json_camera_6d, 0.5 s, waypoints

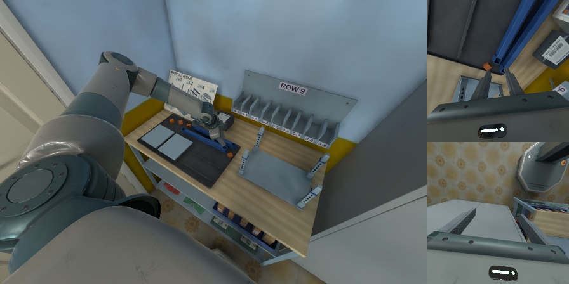R 582 431 333, 0 66 75, -82 -43 37, 128. L 55 -11 900, 35 46 82, -7 -85 51, 40. Base. Head 34 49. Camera 1577, 0 -66 -75
{"right": {"position": [0.582, 0.431, 0.333], "rotation": [-0.565, 0.620, -0.544, -0.825, -0.426, 0.372], "gripper": 0.128}, "left": {"position": [0.055, -0.011, 0.900], "rotation": [-0.935, 0.237, 0.262, -0.073, -0.854, 0.514], "gripper": 0.040}, "base": [0.000, 0.000, 0.000], "head": [0.600, 0.850]}

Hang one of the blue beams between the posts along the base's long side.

{"right": {"position": [0.582, 0.431, 0.333], "rotation": [-0.566, 0.621, -0.543, -0.825, -0.425, 0.373], "gripper": 0.128}, "left": {"position": [-0.001, -0.093, 0.986], "rotation": [-0.868, -0.343, 0.358, 0.493, -0.672, 0.552], "gripper": 0.040}, "base": [0.000, 0.000, 0.000], "head": [0.598, 0.850]}
